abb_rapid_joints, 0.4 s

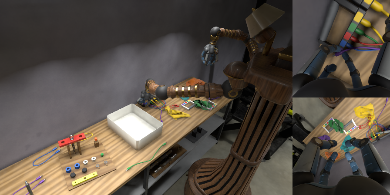R joints 58 103 -68 126 113 -99 65, 506 -213 486, 1 0 -100, 99 14 1, 44, tips 0 -32 178, 31 0 179, 0 31 178, -32 0 179. L joints 34 75 -104 69 73 -59 115, 860 214 40, 24 -6 -97, -29 -96 -1, 163, tips 0 148 155, 15 0 179, 0 -34 132, -15 1 178. Torso joints 398. Base. Camera -287 1387 1170, 58 -60 -54, -69 -72 5
T_ROB_R: MoveAbsJ [58.0,102.7,-68.3,126.4,112.8,-99.1,64.8], vmax, fine, tool0;
T_ROB_R: g_MoveTo 43.5;
T_ROB_R: Set_thumb [0.0,-31.7,178.5];
T_ROB_R: Set_index [31.5,-0.1,178.6];
T_ROB_R: Set_middle [0.2,31.4,178.5];
T_ROB_R: Set_ring [-31.7,-0.1,178.7];
T_ROB_L: MoveAbsJ [33.7,75.0,-103.7,69.3,73.4,-59.2,114.8], vmax, fine, tool0;
T_ROB_L: g_MoveTo 163.0;
T_ROB_L: Set_thumb [0.0,148.4,154.7];
T_ROB_L: Set_index [14.8,0.4,178.7];
T_ROB_L: Set_middle [0.1,-34.2,132.3];
T_ROB_L: Set_ring [-14.8,0.5,178.0];
Set_torso [397.7];
Set_base [0.0,0.0,0.0];

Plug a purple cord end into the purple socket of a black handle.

T_ROB_R: g_MoveTo 43.6;
T_ROB_R: Set_thumb [0.0,-31.8,178.5];
T_ROB_R: Set_index [31.3,-0.1,178.8];
T_ROB_R: Set_middle [0.2,31.5,178.5];
T_ROB_R: Set_ring [-31.8,0.0,178.7];
T_ROB_L: MoveAbsJ [33.5,75.1,-103.5,69.1,73.7,-59.8,114.6], vmax, fine, tool0;
T_ROB_L: g_MoveTo 163.1;
T_ROB_L: Set_thumb [0.0,148.0,155.0];
T_ROB_L: Set_index [6.9,2.2,177.5];
T_ROB_L: Set_middle [0.1,-34.3,132.3];
T_ROB_L: Set_ring [-3.6,0.9,170.1];
